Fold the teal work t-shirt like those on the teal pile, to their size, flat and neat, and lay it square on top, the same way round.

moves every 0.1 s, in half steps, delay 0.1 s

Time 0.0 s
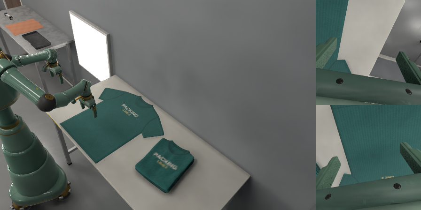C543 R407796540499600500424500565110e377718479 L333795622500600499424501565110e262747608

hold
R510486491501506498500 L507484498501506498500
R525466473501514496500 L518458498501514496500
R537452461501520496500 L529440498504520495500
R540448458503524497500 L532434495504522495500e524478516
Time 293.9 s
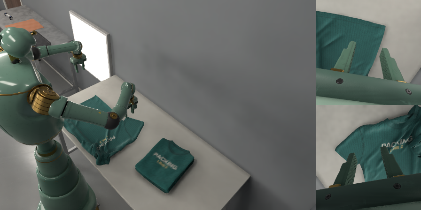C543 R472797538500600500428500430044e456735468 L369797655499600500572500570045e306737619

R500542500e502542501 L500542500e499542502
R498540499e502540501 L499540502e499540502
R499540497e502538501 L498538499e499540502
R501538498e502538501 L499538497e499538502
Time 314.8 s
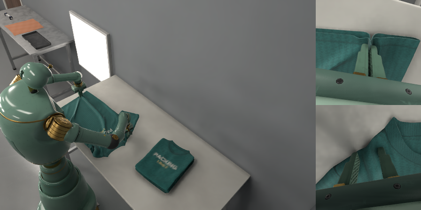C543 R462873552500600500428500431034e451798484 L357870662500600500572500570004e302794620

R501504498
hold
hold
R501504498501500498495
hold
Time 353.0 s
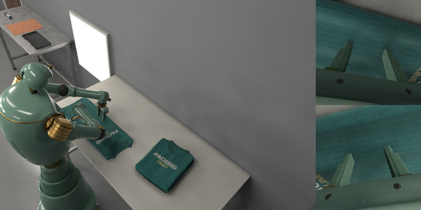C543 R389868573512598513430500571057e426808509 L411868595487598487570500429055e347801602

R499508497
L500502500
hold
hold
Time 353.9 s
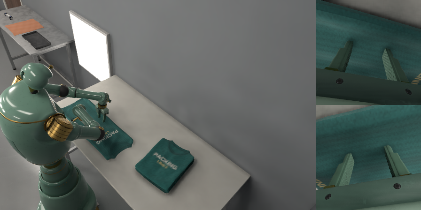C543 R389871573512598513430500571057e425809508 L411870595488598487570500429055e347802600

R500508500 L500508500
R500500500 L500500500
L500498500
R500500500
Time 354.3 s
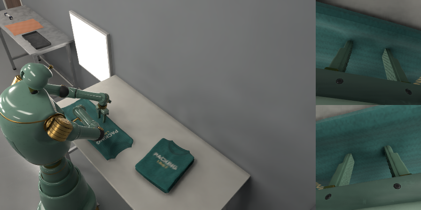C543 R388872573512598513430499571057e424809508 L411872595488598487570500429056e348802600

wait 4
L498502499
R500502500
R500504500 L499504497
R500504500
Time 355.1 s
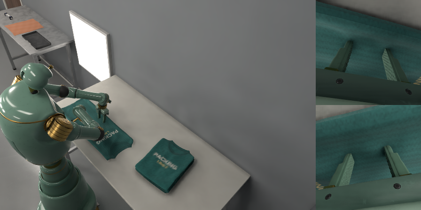C543 R389872573512598513430499571057e424809508 L411872595488598487570500429056e347802600

R500504500 L498504499
hold
R500506500 L498506499
R500506500500500500495 L498506499500500500496
R500504500
R500504500500500500497 L498504499
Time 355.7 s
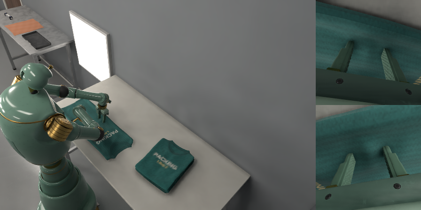C543 R388872573512598513430500571052e424809508 L411872595488599488570499429052e347802600

hold
R500506500500500500496 L498506499499500502493
hold
R501504498500502500494 L498504499500500500495
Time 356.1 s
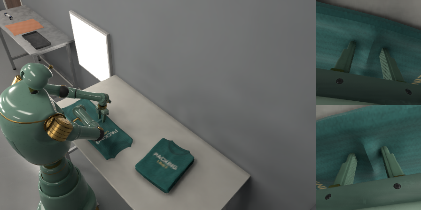C543 R388872573512598513430500571045e424810508 L411872595488598487570500429045e347802600

hold
R502506501500500500494 L498506499500500500492
hold
R500506500500500500494 L498504499499500502496
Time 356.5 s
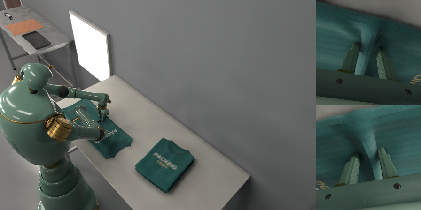C543 R388872573513598513430500571034e424810508 L411872595488599488570500429033e347803600

R500504500
R501504498500500500494 L498506499500500500492
L498506499500500500500
R500506500500500500493 L498506499500500500495
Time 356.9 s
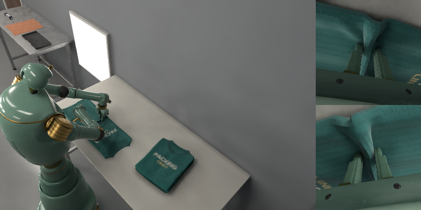C543 R389872573513598513430499571023e424810508 L411872595488599488570500429022e347803600

hold
R500506500500500500494 L498504499499500502492
hold
R500506500500500500495 L498506499498500499497
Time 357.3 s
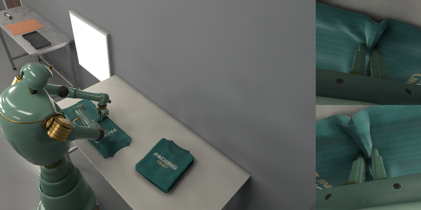C543 R388872573513598513430500571012e424810508 L411872595488598488570500429011e347802600

hold
L498506499500500500500
hold
hold
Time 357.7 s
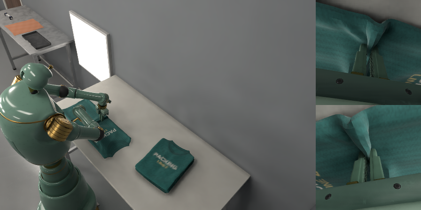C543 R388872573513598513430500571007e424810508 L411872595488599488570500429008e347803600

L500504500
hold
R501504498 L498506499
hold
R500506500
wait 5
L500504500
hold
L498506499
hold
hold
hold
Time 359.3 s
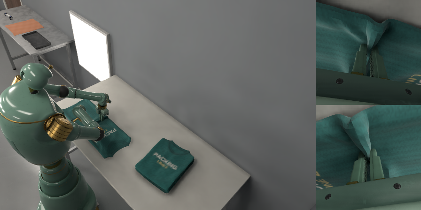C543 R388872573513598513430500571007e424810508 L411872595488598488570500429008e347803600

hold
hold
hold
hold
hold
hold
L500504500
hold
L498506499
hold
hold
hold
hold
hold
hold
hold
hold
hold
hold
L500504500
hold
L498506499
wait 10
L500504500
hold
L498506499
hold
hold
hold
L500504500
R501498498 L501496498
R503486497 L501486498
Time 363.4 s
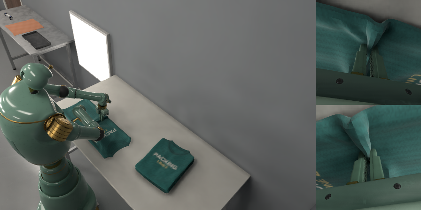C543 R388872573513598513430500571007e424810508 L411872595488598488570500429008e347803600

R503472497 L501470496
R503458497 L504458495
R504452495 L505452493
R507452494 L507452494
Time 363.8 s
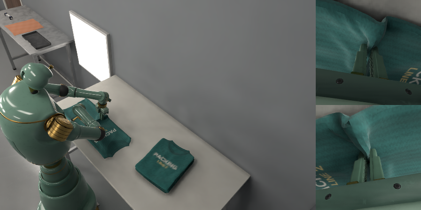C543 R389867573513598513430499571007e426809508 L412867594488598488570500429008e347801602

R505454491 L507452494
R505454491 L507452492
R507454492 L508452490
R508452490 L508454490
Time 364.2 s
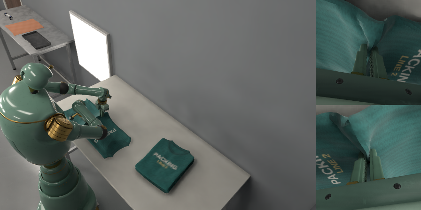C543 R390857571513598514430499571007e430806508 L413857593488598487570500429008e348798604

R509454488 L510454491
R509454488 L511454489
R511454489 L511454489
R511454489 L511454487
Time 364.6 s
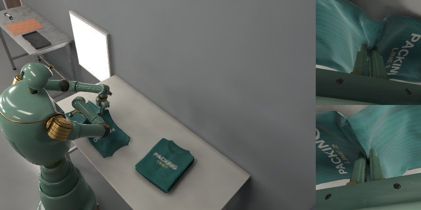C543 R392847569513598513430499571007e434802509 L415847591488598487570500429008e350793606

R511454487 L512454485
R511454487 L512454485
R511456487 L512456485
R511460487 L511458487
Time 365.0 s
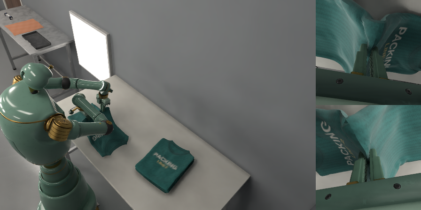C543 R395838567513598513430499571007e440795510 L418838589488598488570500429008e353788607

R509468488 L511466489
R508476490 L507476492
R504486495 L504488495
hold
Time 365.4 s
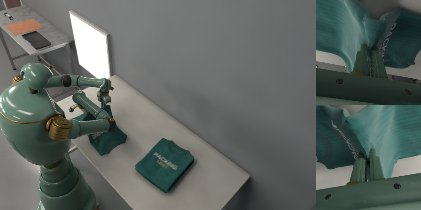C543 R397831564513598513430500571007e444789510 L420831587487598488570500429008e356783608

hold
L498498499
hold
hold
hold
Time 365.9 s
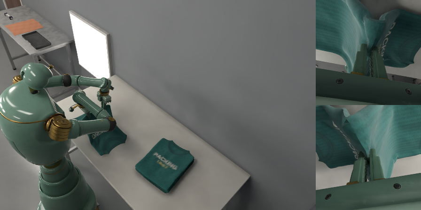C543 R397830564513598513430500571007e444789510 L420830586487598487570500429008e356783608

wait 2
R499494497e506482502 L500494500
R499484497e511454504 L501484498e500480500
R500472500e513434505 L501472498e498464499
R500464500e509426504 L498464499e496456499
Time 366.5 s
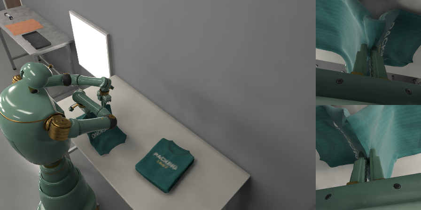C543 R397828564513598513430500571007e445784511 L420828586487598487570500429008e356781608

R498458499e507420503 L498458499e496450499
R498450499e507414505 L498450499e498444499
R498448499e505418504 L500448500e498446499
R500452500e502430501 L500452500e497452497
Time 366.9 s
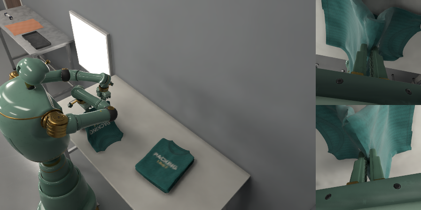C543 R397819564513598513430500571007e447768512 L420819586487598487570500429008e356771607

R500456500e501440498 L499458497e498456495
R500460500e499444497 L499462497e498456495
R498460499e499444497 L500460500e498456495
R498460499e499444497 L500460500e498456495
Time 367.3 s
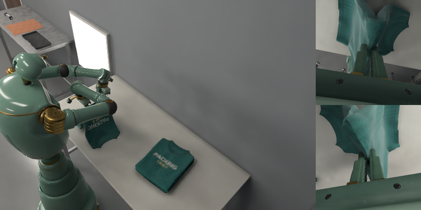C543 R398810564513598513430500571007e447754512 L420810586487598487570500429008e356761606

R499456497e499442497 L498458499e498456495
R499454497e499438497 L498454499e497452497
R500456500e498442499 L500454500e498452495
R500456500e498442499 L500454500e500454496
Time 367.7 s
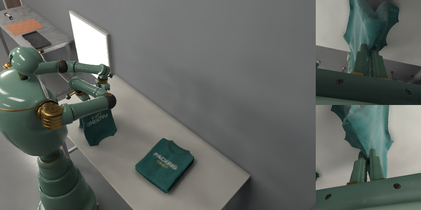C543 R397801564513598513430500571007e447742512 L420801586487598487570500429008e355751605

R498456499e498444499 L500458500e499456497
R498458499e498446499 L500458500e499458497
R498460499e498448499 L498460499e499460497
R500460500e498448499 L499460497e499460497
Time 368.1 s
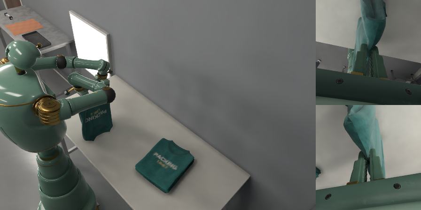C543 R397793564513598513430500571007e446731512 L420792586487598487570500429008e355742605

R500460500e498450499 L498462499e499460497
R499458497e498448499 L500460500e499458497
R499460497e498448499 L500460500e499458497
R498460499e498448499 L501458498e499458497
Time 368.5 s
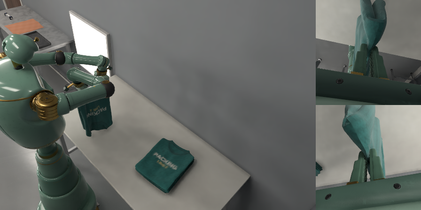C543 R397785564513598513430500571007e446720512 L420784586488598487570500429008e355734604

R500456500e500446500 L498456499e499458497
R500454500e500442500 L498456499e499456497
R498454499e499440502 L500456500e499454497
R498454499e499440502 L501456498e501454498
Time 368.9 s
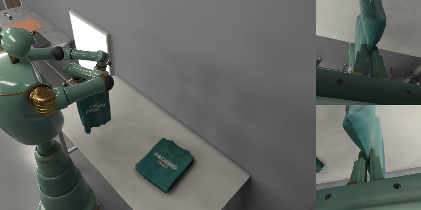C543 R398776564513598513430500571007e445709512 L420776586488598487570500429008e355725603

R500456500e499442502 L500456500e500456500
R499462497e499444502 L498460499e498460499
R499468497e497448503 L498468499e499464497
R498476499e497458503 L499478497e499472497
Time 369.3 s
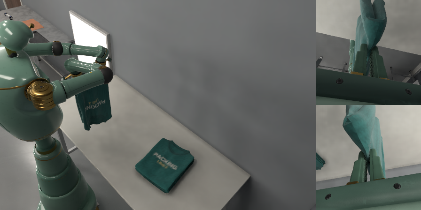C543 R398768564513598513430500571007e445697513 L420767586487598487570500429008e355716603

R498488499e497470503 L501488498e501486496
R500494500e499484502 Le501496498
Re500494500
hold
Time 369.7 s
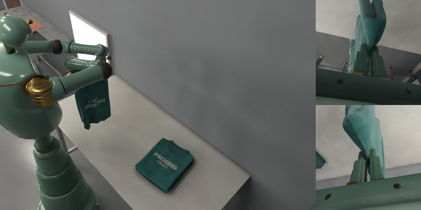C543 R397766564513598513430500571007e444690513 L420765586487598487570500429008e355712602

hold
L498498499
R498498499
hold
hold
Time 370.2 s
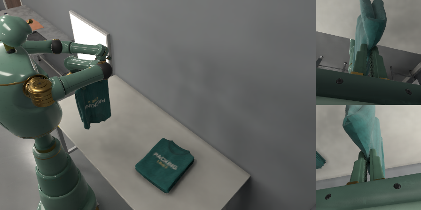C543 R397765564513598513430500571007e444690513 L420765586487598487570500429008e355712602

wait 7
R501498498
R503498497500498500500 L500498500501498498500
R506498496501494498500 L502498501499494497500
R508500495501492498500 L502496501499492497500
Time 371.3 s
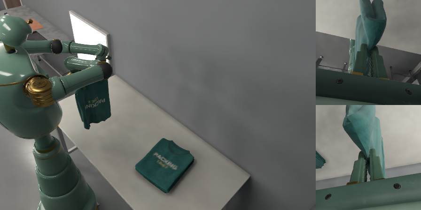C543 R398765564513598513430500571007e445690513 L420765586488598487571500429008e355712603

R511500494500490496500 L504496501501488496500
R514498492500486496500 L505494504501486496500
R518498492500484494500 L505494504500484494500
R523498492500482494500 L505494504500482494500
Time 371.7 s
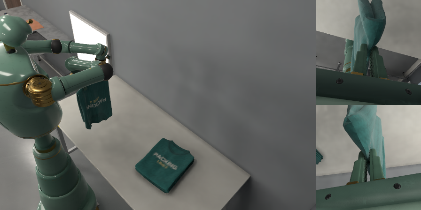C543 R400766563514598514424502565007e446690511 L421765587491599487576498435008e354712603

R528500489500478494500 L507494503500478494500
R530498488501476492500 L509494504501476492500
R533498487502474490500 L509492504500474489500
R534498490500474489500 L507492505500472489500
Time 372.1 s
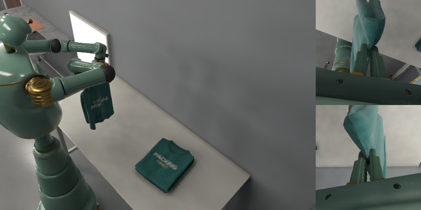C543 R406766561516597517415505553007e450691507 L423764588498599486585494447008e352712605

R537500489500472489500 L507492505500470489500
R540498490500470489500 L507494503502470490500
R543498489500466489500 L508494501502468490500
R545498490501466487500 L509492499500466489500
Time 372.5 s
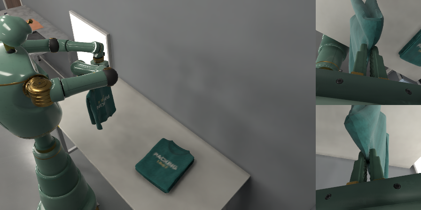C543 R414765559519596521407511535007e454691500 L424762589508599487593488466008e349713608

R547498490501466487500 L509492499501464487500
R548496493501464487500 L507494498501464487500
R550494494501464487500 L505494498501464487500
R550494494501464487500 L508494497501464487500
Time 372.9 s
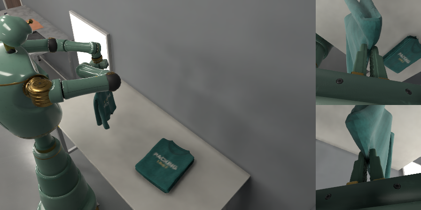C543 R423765558521594527402519511007e458692491 L426761589519598491597480490007e345714610

R549494495501464487500 L508494495501464487500
R550494498501462487500 L508494495501464487500
R549494500501464487500 L507494492501464487500
R547494501501464487500 L508496490501464487500
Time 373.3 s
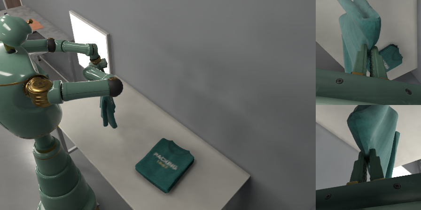C543 R434764557521592533405527485007e461692482 L428760588529596498595472515007e343715611

R547492501501464487500 L508496490502464488500
R544492502501464487500 L509496488502464488500
R543492504502466488500 L509496488500466489500
R541492505502468488500 L507498488500468489500
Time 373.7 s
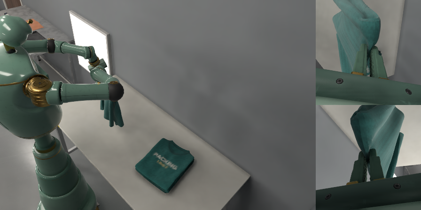C543 R444763558519590539415535461007e463692474 L430760586536593508585464539007e344716610

R538492506500470489500 L507498488502470490500
R535492505500472489500 L509498488502472490500
R533492504502474490500 L509498488501474492500
R528492505501476492500 L509498488501476492500
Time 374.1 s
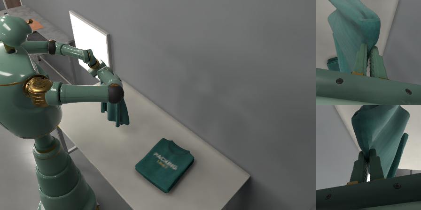C543 R452762559517588544428541444007e464691469 L432760583540590516571458556007e346717608

R526492506501478492500 L506498490501478492500
R524494505500480494500 L505498491500480494500
R519494505500482494500 L505498491500482494500
R516494504500484494500 L505500491500484494500
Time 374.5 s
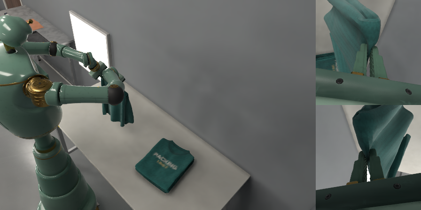C543 R457761560514587547440545434007e464691467 L434759581542588523559454566007e349718605

R512496502500488496500 L503500493501488496500
R510496502501492496500 L502498494501490498500
R506496500501494498500 L501498496501494498500
R503498499501496498500 L499500497501496498500
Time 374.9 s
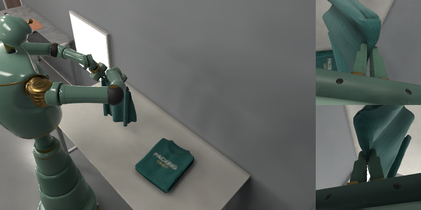C543 R460760561512586549448548429007e464690466 L435760580542586528551452572007e351718603

hold
hold
R500498500
hold
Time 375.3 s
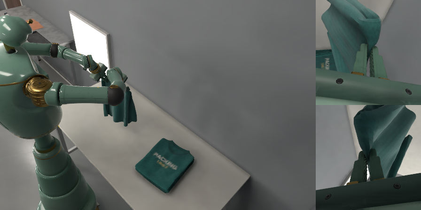C543 R461760561512586549450548428007e464690466 L435760580542586529549452572007e351719603

hold
hold
hold
hold
hold
